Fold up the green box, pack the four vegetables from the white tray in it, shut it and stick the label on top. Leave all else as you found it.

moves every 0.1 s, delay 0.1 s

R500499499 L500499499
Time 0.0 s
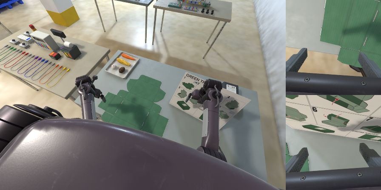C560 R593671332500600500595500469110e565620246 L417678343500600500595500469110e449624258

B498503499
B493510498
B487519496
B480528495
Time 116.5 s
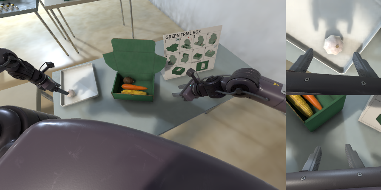C560 R548626330462582543565490575050e627552249 L376641341513598516578500438084e376554258

L504530502
L505530502
L504525502
L502516501
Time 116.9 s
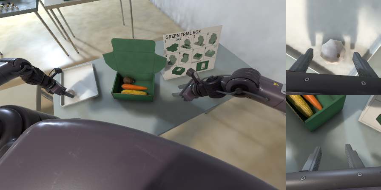C560 R548626330462582543565490575050e627552249 L378655342513598516578500438084e376554263

L502508500
hold
hold
L500499499500500500495
hold
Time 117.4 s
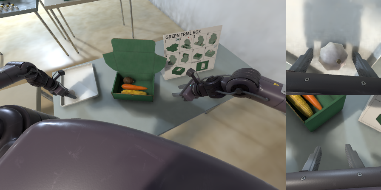C560 R548626330462582543565490575050e627552249 L379658343513598516578500438084e376553266

hold
L501499499500500500495
hold
L500499498500500500495
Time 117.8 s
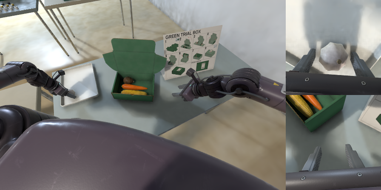C560 R548626330462582543565490575050e627552249 L379659343513598516578500438075e376553266

hold
L500499499500500500495
L501498499
L501498499500500500495
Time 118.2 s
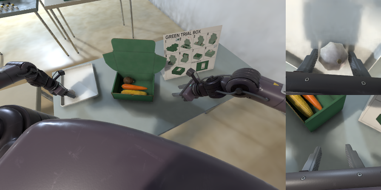C560 R548626330462582543565490575050e627552249 L378659343513598516578500438065e376553267

hold
L501499499501500500495
hold
L500499498500500500495
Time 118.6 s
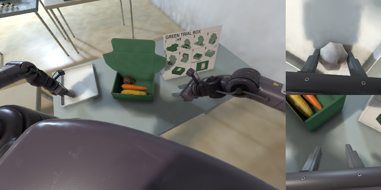C560 R548626330462582543565490575050e627552249 L379658343513598516578500438056e376553266

L500499499
L500499499500500501495
L501499499
L501499499500500500500
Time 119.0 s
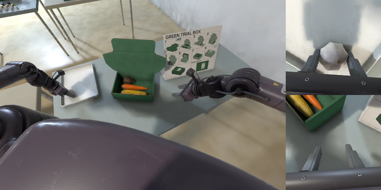C560 R548626330462582543565490575050e627552249 L378658343513598516578500438055e376553266

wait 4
L501499499
hold
hold
L501493499
L502485499e500504493
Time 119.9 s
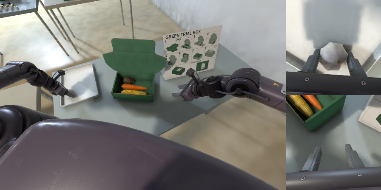C560 R548626330462582543565490575050e627552249 L379658343513598516578500438055e376553266

L506473500
L513463501500499500500
L525459502500498500500
L538461505500498500500
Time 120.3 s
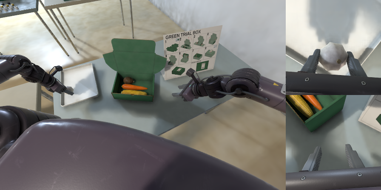C560 R548626330462582543565490575050e627552249 L381648343513598517579500439055e376555262

L548469507500496500500
L554478508499495500500
L558485509500494500500e503499524
L561491509500493499500
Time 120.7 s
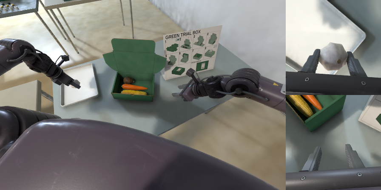C560 R548627330462582543565490575050e627552249 L401634347511598517582500443055e376554264

L562493508500493499500
L562494508500493500500
L562495508500492500500
L562496508500493499500
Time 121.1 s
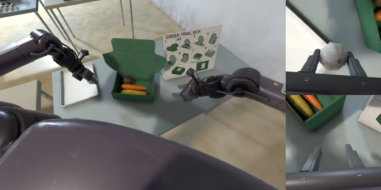C560 R548626330462582543565490575050e627552249 L428631351509598518588501452055e379551280

L561498509500493499500e528488550
L561500509500493500500e536486553
L561501509501493500500
L562501508501493500500
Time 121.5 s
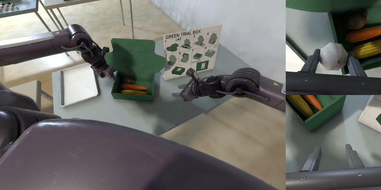C560 R548626330462582543565490575050e627552249 L451630355508598519592500461055e391546302

L562501507500494499500
L561501508500494499500
L559502508500494500500e557497532
L555501507500494500500
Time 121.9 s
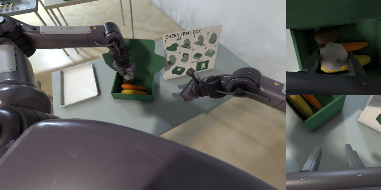C560 R548626330462582543565490575050e626552249 L482631360506598520596500472055e412544320

L542500505501496500500
L525500502501498499500
L511499501
hold
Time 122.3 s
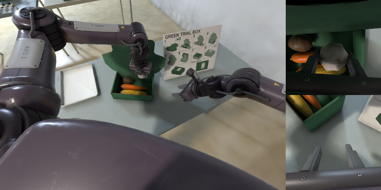C560 R547626330462582543565490575050e626552248 L500632362504598520598500478055e429544328

L498499499500500500500
hold
L500500500
L500505500
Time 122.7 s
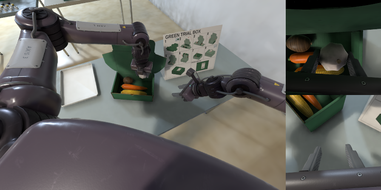C560 R548626330462582543565490575050e626552248 L501632363505598520598500478055e430544328

L500513500
L500524501
L500532502e509514503
L500535502e510514502
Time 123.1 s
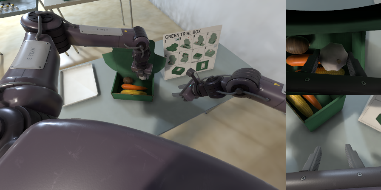C560 R548626330462582543565490575050e626552249 L501639364504598520598500478055e432547329

L500532503
L500526503
L500520502
L500513502
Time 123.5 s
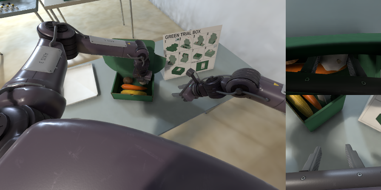C560 R548626330462582543565490575050e626552248 L502653365504598520598500478055e435553329

L500507501500500500515
L500503500
hold
hold
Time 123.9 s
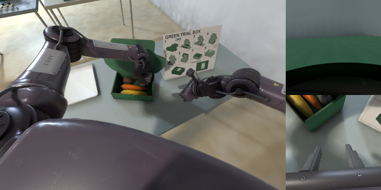C560 R548626330462582543565490575050e626552248 L502658366504598520598500478055e436556329

hold
hold
L499499499
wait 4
L499499499
L498499499
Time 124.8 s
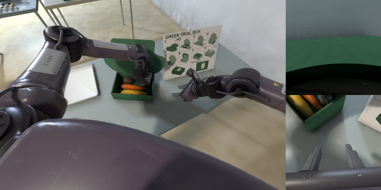C560 R548626330462582543565490575050e626552248 L502658366504598520598500478070e436556329

hold
hold
hold
L500495498
L499489497
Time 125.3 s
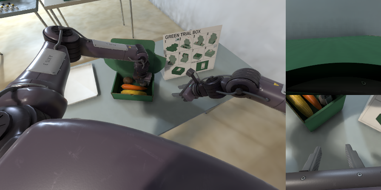C560 R548626330462582543565490575050e626552248 L501658366504598520598500478070e436556329

L498479495
L499469493
L499462494e495481500
L499460495e496480499
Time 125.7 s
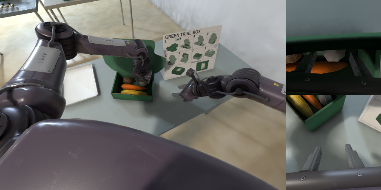C560 R548626330462582543565490575050e626552248 L501649364504598520598500478070e433552329

L498467496e497486499
L498479497e498491499
L499490499
L500496499
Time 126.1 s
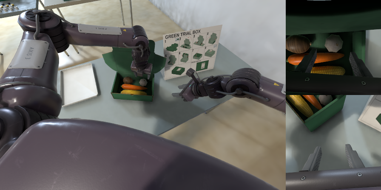C560 R548626330462582543565490575050e626552249 L501635363504598520598500478070e430545328

hold
hold
B499500501
B493497511
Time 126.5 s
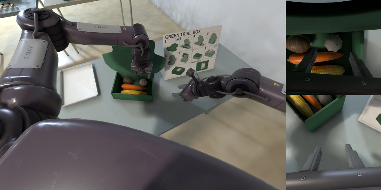C560 R548626330462582543565490575050e626552248 L501634363504598520598500478070e431544328

L499500499 B482491527
B470485544
B462481555
B460480558
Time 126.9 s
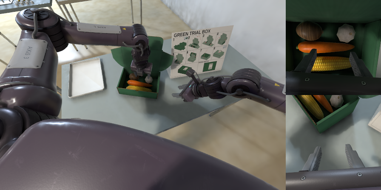C560 R547626328462582543565490575050e627552246 L500635361504598520598500478070e432544330

B464482552
B473486540
B486492522
hold
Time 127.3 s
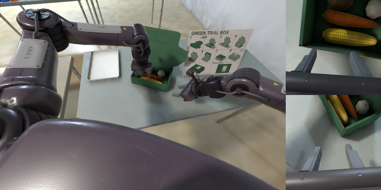C560 R548626331462582544565490575050e627552251 L501634364504598521598500478070e432545332

hold
hold
hold
hold
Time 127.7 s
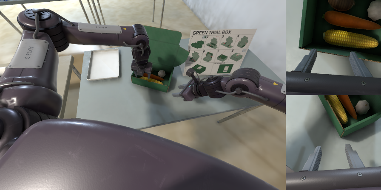C560 R548627329462582543565490575050e626552248 L501635363504598520598500478070e431544327

hold
hold
hold
hold
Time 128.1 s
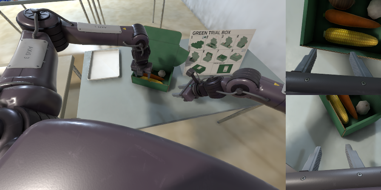C560 R548626330462582544565490575050e626552249 L501634363504598520598500478070e431544329

hold
R502495504500501500540 L495494504502504499520
R507489513499502500500 L491488513503510497500
R512482525498503500500 L484481524505518494500
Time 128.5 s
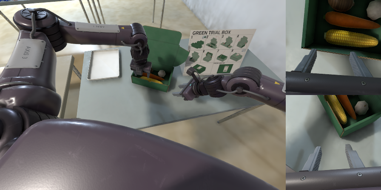C560 R548625332463582543566490575050e626552249 L499633365506597521596500474070e429544328

R516476535497504500500 L478474534507525492500
R518472540496505500500 L474470539509529491500
R519471542496505500500e487484525 L473468540509531491500
R520471542496506501500e483484527 L473468539509532491500
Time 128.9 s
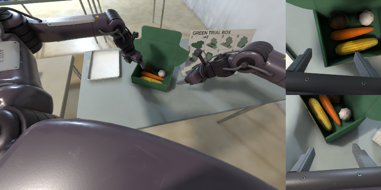C560 R555616345465584542570494571080e623548256 L492623378524594525583494444090e414542321

R521472541496506501500e481484527 L475467539510531491500
R521472540497505500500e477485529 L476468537510530492500
R520473537497505500500e475484528 L477471533509528492500
R515480527498504500500 L483478524506521494500
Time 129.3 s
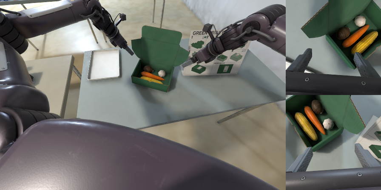C560 R565602366467586539576499565090e615541267 L479608397550584520542496409090e407540316

R510488516 L490486514504513497500
R505494506500501500500 L497492505503507499500
L500496499501502500500
R501499498
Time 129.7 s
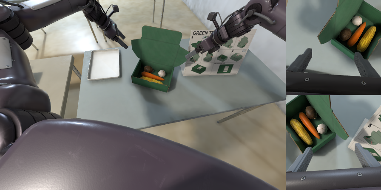C560 R568598373468587538578501563090e609537272 L474603403557581515525500403090e411537318

hold
hold
hold
hold
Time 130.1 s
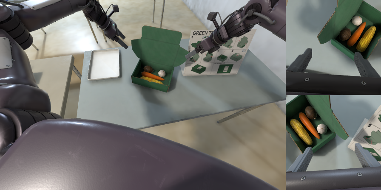C560 R568598373469587539578500563090e609537273 L474603403557581515525500403090e412537319

L502499497
hold
hold
hold
R499503500 L503504499
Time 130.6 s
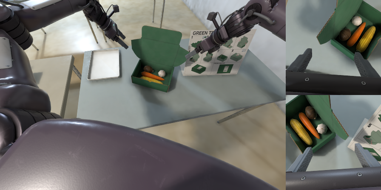C560 R568598373469587539578500563090e609537273 L475603403557581515525500403090e411537319

R497509503 L507509500
R494518507 L512515502
R492524510 L516521503
R491526510 L518525504
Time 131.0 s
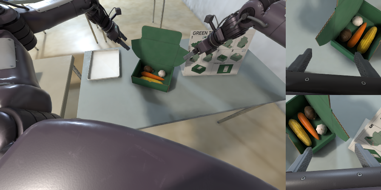C560 R567602375469587538578500563090e607539275 L478607404557581514525500403090e414539320

R491525510 L518523503
R494519507 L514516501e514506508
R496510503501501500460 L508510500501500500460
R498504500501501500460 L504503498501500500460
